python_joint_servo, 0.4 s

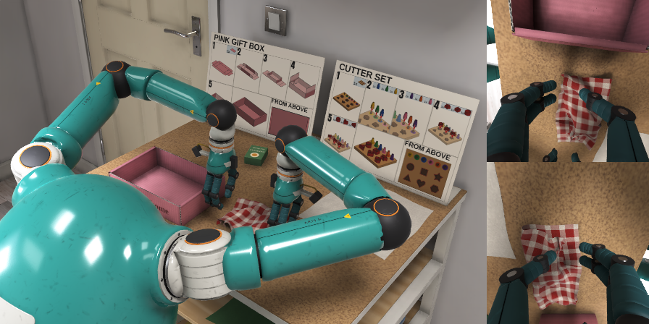R joints 110 73 -65 119 99 -93 -111, 452 -176 68, 0 0 -100, -100 -6 0, 34, tips 0 -26 145, 12 25 147, -12 25 147. L joints 132 47 -84 107 -74 84 91, 439 11 80, -1 0 -100, 100 7 -1, 34, tips 0 26 146, 12 -25 147, -12 -25 147. Torso joints 343. Base. Camera -445 -715 897, 68 51 -53, 60 -80 0
right.servo_j([1.926, 1.271, -1.140, 2.074, 1.734, -1.631, -1.937])
right.gripper.move(0.034)
right.move_thumb(0.000, -0.026, 0.145)
right.move_index(0.012, 0.025, 0.147)
right.move_middle(-0.012, 0.025, 0.147)
left.servo_j([2.308, 0.827, -1.468, 1.870, -1.291, 1.460, 1.586])
left.gripper.move(0.034)
left.move_thumb(0.000, 0.026, 0.146)
left.move_index(0.012, -0.025, 0.147)
left.move_middle(-0.012, -0.025, 0.147)
torso.move(0.343)
base.move(0.000, 0.000, 0.000)

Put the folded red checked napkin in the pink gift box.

right.servo_j([1.939, 1.285, -1.126, 2.076, 1.757, -1.648, -1.942])
left.servo_j([2.319, 0.800, -1.460, 1.814, -1.279, 1.478, 1.564])
left.move_thumb(0.000, 0.027, 0.146)
left.move_index(0.012, -0.025, 0.146)
left.move_middle(-0.012, -0.025, 0.146)
